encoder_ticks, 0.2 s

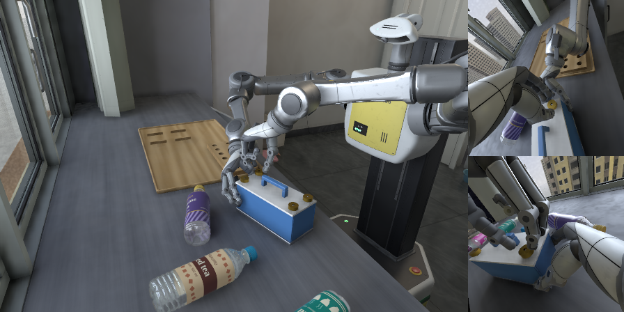R joints 80 49 -92 103 25 -11 132, 673 61 40, -17 80 -57, 98 20 0, 84, tips 10 1 134, 27 105 137, 8 99 136, -11 46 60. L joints 109 57 -96 106 113 -40 -1, 649 60 122, 0 1 -100, -42 91 1, 25, tips 15 -30 134, 25 -72 135, 7 -71 135, -11 -43 71. Torso joints 481. Base. Camera 1076 702 521, -43 -79 -43, -88 48 0
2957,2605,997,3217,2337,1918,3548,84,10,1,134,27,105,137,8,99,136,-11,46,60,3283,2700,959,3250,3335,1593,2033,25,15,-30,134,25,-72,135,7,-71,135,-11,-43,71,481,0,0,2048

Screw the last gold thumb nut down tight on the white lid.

2956,2605,998,3217,2334,1916,3547,70,1,33,132,27,100,138,7,77,133,-11,46,60,3389,2697,789,3347,3069,1694,2499,25,15,-30,134,25,-72,135,7,-71,135,-11,-44,70,482,0,0,2048
